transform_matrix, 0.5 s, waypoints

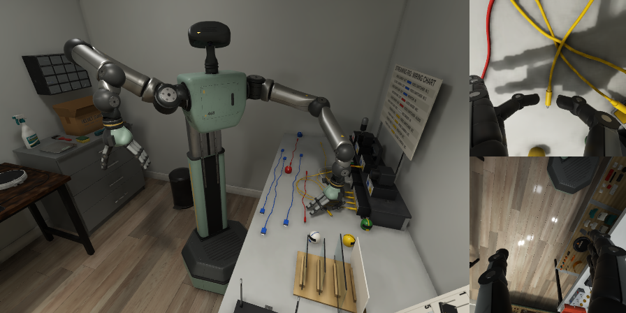R 269 -470 366, 0 0 -100, 42 91 0, 126, tips 0 -75 145, 23 74 147, 0 74 147, -23 74 147. L 584 330 21, -3 -3 -100, 37 93 -4, 24, tips 0 22 129, 23 -100 132, 0 -19 131, -23 -102 129. Base. Camera 1086 -478 764, -77 44 -46, 51 86 -2
right matrix: -0.906 0.423 -0.004 0.269 0.423 0.906 0.002 -0.470 0.005 0.000 -1.000 0.366; gripper: 0.126; thumb: 0.000 -0.075 0.145; index: 0.023 0.074 0.147; middle: 0.000 0.074 0.147; ring: -0.023 0.074 0.147
left matrix: -0.927 0.373 -0.033 0.584 0.374 0.927 -0.033 0.330 0.018 -0.043 -0.999 0.021; gripper: 0.024; thumb: 0.000 0.022 0.129; index: 0.023 -0.100 0.132; middle: 0.000 -0.019 0.131; ring: -0.023 -0.102 0.129
base: 0.000 0.000 0.000

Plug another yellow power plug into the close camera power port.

right matrix: -0.907 0.421 0.000 0.270 0.421 0.907 0.003 -0.469 0.001 0.003 -1.000 0.366
left matrix: -0.927 0.374 -0.031 0.583 0.375 0.926 -0.033 0.331 0.017 -0.043 -0.999 -0.001; index: 0.023 -0.103 0.128; middle: 0.000 -0.020 0.131
base: -0.001 0.000 0.000
